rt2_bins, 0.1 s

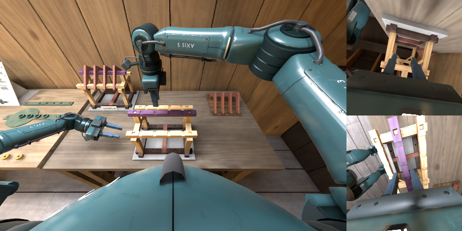R 459 68 319, 0 -1 -100, 100 0 0, 32. L 433 275 132, 0 -91 -41, 100 0 0, 38. Base. Head 0 48. Camera 108 0 619, 67 0 -74, 0 -100 0

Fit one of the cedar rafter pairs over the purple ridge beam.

0 128 128 128 128 128 128 182 128 128 128 128 128 128 167 128 127 129 128 128
